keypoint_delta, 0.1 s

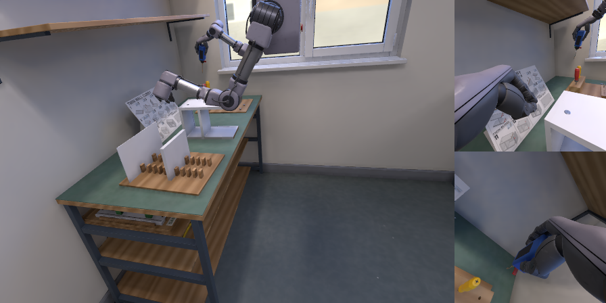R -210 205 1954, -18 94 29, -93 -26 26, 35, tips 15 21 124, 23 72 125, 5 72 125, -13 71 122, -32 67 109. L -346 360 1351, 20 75 63, 60 42 -68, 0, tips 14 -38 123, 20 -48 125, 5 -50 124, -11 -51 122, -37 -88 109. Base. Camera 1417, -5 47 88, 99 11 0

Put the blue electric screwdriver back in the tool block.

R504535534500502481526517471t502539485i498477493m500488496r500493498l500500500 L499500500t501496499i500497500m500501500r500500500l500500500 B500500500
